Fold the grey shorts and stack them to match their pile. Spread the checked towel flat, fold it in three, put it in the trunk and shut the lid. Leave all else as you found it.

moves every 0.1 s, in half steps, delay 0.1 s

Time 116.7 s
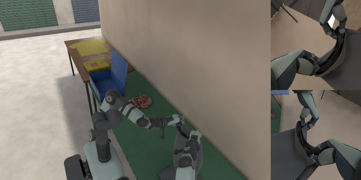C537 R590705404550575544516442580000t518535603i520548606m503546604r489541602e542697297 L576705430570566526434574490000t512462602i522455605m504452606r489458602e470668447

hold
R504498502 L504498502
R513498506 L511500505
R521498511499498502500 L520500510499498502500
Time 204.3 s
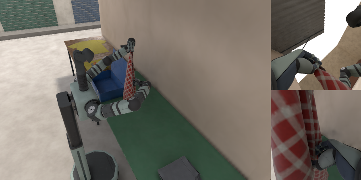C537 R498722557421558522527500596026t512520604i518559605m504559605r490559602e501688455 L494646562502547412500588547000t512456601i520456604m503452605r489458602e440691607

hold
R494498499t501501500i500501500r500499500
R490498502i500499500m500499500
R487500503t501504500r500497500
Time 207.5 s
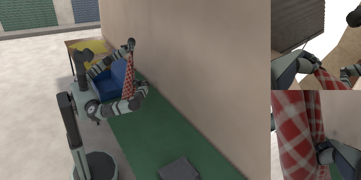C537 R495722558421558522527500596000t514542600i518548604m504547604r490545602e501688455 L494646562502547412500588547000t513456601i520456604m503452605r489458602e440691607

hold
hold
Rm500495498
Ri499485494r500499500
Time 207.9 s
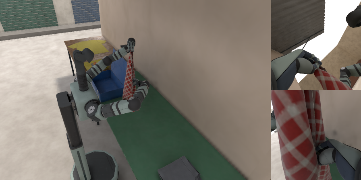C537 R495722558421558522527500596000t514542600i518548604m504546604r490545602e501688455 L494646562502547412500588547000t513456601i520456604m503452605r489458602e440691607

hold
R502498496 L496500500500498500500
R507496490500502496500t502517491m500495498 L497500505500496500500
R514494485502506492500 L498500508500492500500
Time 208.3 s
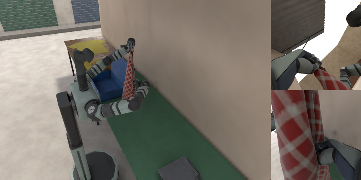C537 R496722558421558522527500596000t515542600i520547605m503546604r490544602e501688455 L494646562502547412499588547000t513456601i520456604m503452605r489458602e440691607

R521492481503508490500r500499500 L500500513500490500500
R525490477504508488500t501517490i497484493m501494497 L499498515500488500500
R530488475502510487500t501518490 L503500517502486501500
R533488474503512486500r500499500 L505500518502484501500
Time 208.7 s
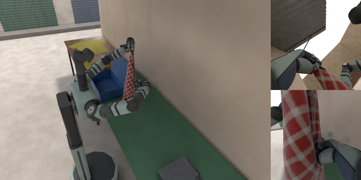C537 R501720554427563528532496595000t516543601i521547605m503546604r490543602e499686451 L495646565509547412495588547000t513456601i520456604m503452605r489458602e437690609

R533486474503510486500 L506500519502484501500
R529484477503510486500i494486494 L505500521502484501500i496513494
R529484478503510486500 L505502521500484500500
R528484480503510486500 L505502521500484500500
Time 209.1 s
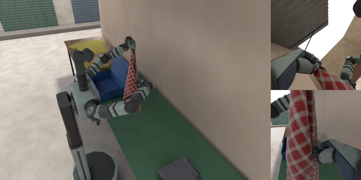C537 R509718549437569535539490591000t514543601i520546605m504546604r490542602e497684446 L498646570519549415489587547000t512456601i519456605m503453605r489458602e433688612

R528484480503512486500i497484493 L505502522502484501500t504482490i498514493
R527482482504512484500m500493497 L505502522502482501500
R526480484504512482500 L506502523502480501500
R525476486504512482500r500499500 L506502523502480501500r500501500
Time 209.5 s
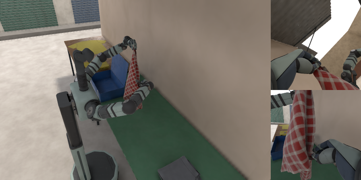C537 R516715546448575541545483588000t514543601i520546605m503545604r490542602e494682441 L500647575529549418482587546000t511456601i518455605m502452605r489458602e428686615

R525476486504514482500t503518489 L508502524502480501500i499516492
R527476487504514482500 L508502524502480501500
R526474488504514482500 L508502524502480501500
R525472490503514481500 L508504524502480501500
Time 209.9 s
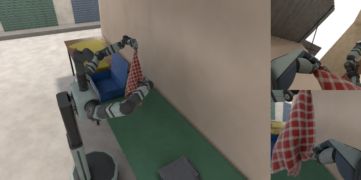C537 R523709543464579549551473581000t514543601i520546605m503545604r490541602e490680437 L503647581541551424474586544000t511456601i518455605m502452605r489459602e420682618

R525472490502514483500e494496495 L510504525502480501500
R524470492504514484500e496496498 L510504525502482501500
R526470493504514482500 L510504525502480501500
R526470493504512482500 L511504523502480501500
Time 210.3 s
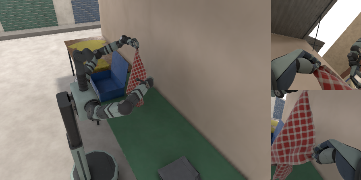C537 R529703541480582554555464575000t514543601i520546605m503545604r490541602e488678436 L507649587551552431467585540000t511456601i518455605m502453605r489459602e415680619

R525470495504512482500 L511504523502480501500t505482489
R522468495504514482500 L513506524502480501500
R521470497503514481500 L513506524502480501500
R521472497503514481500 L513506524502480501500
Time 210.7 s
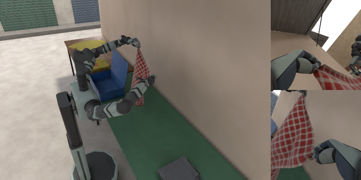C537 R535697541496582557557455569000t514543601i520546605m503545604r490541602e486676436 L510650592560553440461585536000t511456601i518455605m502453605r489459602e411677618

R523472498504514482500 L513506522500480500500
R522472500504512482500 L514508521500480500500
R522470500504512482500 L514510521502480501500
R523470503504514482500 L514512521502482501500
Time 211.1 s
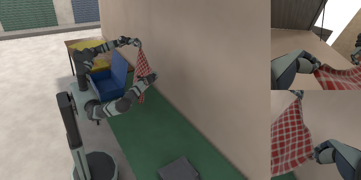C537 R541692541510580559557447563000t514543601i520546605m503545604r490541602e485674436 L514652597567553448457585531000t511456601i518455605m502453605r489459602e409675618

R523470503504514482500 L516516521501482503500
R524470505504514482500 L516516521502480501500
R524470505504514482500 L516518521502480501500
R522470504504514482500 L517520520502480501500
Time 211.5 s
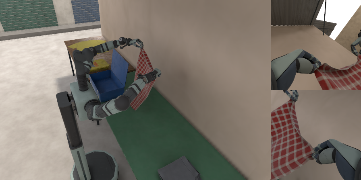C537 R547686542526576560555437555000t514543601i520546605m503545604r490541602e484672438 L518655602573555458452584526000t511456601i518455605m502453605r489459602e407673617

R523470507504514482500 L517522520502480501500
R525470508504512482500 L517522520502480501500
R525470508504512482500 L516524521502480501500
R524470510504514482500 L518526522502480501500
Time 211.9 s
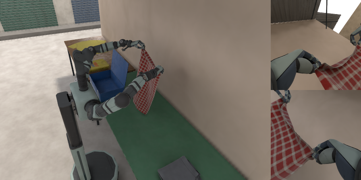C537 R554678544543569559551428547000t514544601i520546605m502545604r490541602e484669443 L523661608578556471448583518000t511456601i518455605m502453605r489459602e406671616

R523470512504514482500 L519528521502480501500
R523470512504514482500 L517526520501480503500
R521470511504512484500i497484492 L515524519501482503500
R516474508503510486500 L513520515502486501500
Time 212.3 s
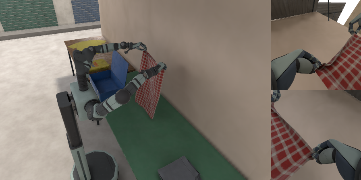C537 R560672547556561556546421540000t513544601i518547605m502545605r490541602e484667449 L528667613580557483444582511000t511456601i518455605m502453605r489459602e406670615

R513480506503508490500 L510516512502488501500
R507488504502506492500i501482492 L505510507
hold
R498498499 L498500499
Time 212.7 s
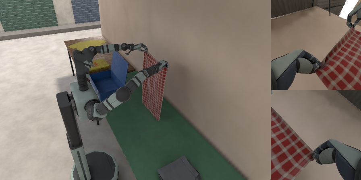C537 R562669548562557554543418538000t512544601i515549606m502546605r490541602e485666452 L530669615581557487443582509000t511456601i518455605m502453605r489459602e407670614

Rt504518490
R496498498
hold
L497498496
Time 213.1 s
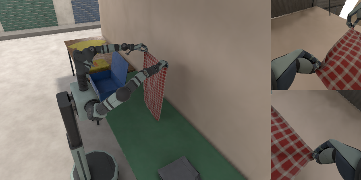C537 R562669548562557554543418538000t512544601i515549606m502546605r490541602e485666452 L530669615581557487443582509000t511456601i518455605m502453605r489459602e407670614

L498498495
L498496495
hold
hold
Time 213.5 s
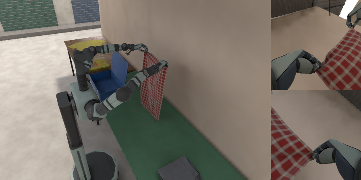C537 R562669548562557554543418538000t512544601i514549606m502546605r490541602e485666452 L530669615581557487443582509000t511456601i518455605m502453605r489459602e408670614

hold
hold
hold
B501500500
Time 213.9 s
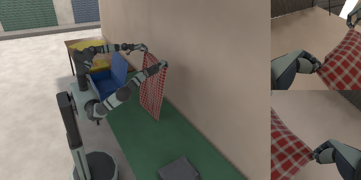C537 R562669548562557554543418538000t512544601i514549606m502546605r490541602e485666452 L530669615581557487443582509000t511456601i518455605m502453605r489459602e408670614

B508500500
B520500500
B531500499
B535500499
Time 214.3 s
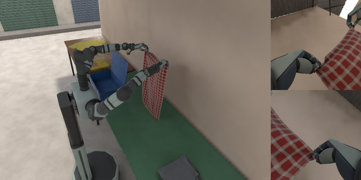C537 R567668550562557554542418537000t512544601i514549606m502545605r490541602e491667455 L535668617581557487444582509000t511456601i518455605m502453605r489459602e415671617

R512506504499500502500 B532500499
B522500500
hold
hold
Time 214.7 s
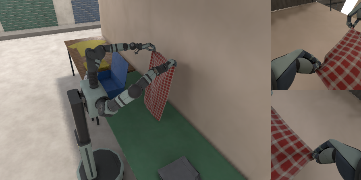C537 R581671557562558553544419538000t512544601i514549606m502545605r490541602e499666459 L548671623580558487443582509000t511456601i518455605m502453605r489459602e422670622

hold
hold
L513510504
hold
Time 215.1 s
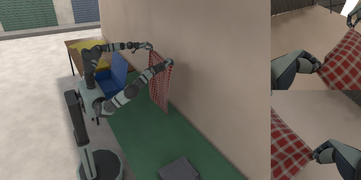C537 R575668554562557554543418537000t512544601i514549606m502545605r490541602e499666459 L543668621581557487444582509000t511456601i518455605m502453605r489459602e423670621

hold
R495496497
hold
hold
